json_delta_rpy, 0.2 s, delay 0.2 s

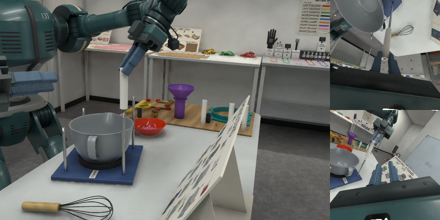R 568 -218 307, 24 97 -1, 69 -16 71, 20. L 551 5 306, -25 -54 -81, 91 -42 1, 18. Base. Camera 1096 -540 439, -58 76 -29, 79 62 4

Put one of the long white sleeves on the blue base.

{"left": {"position": {"x": 0.4, "y": -0.2, "z": -4.6}, "rotation": {"roll": -0.2, "pitch": 0.4, "yaw": -0.2}, "grip": 0.00}}
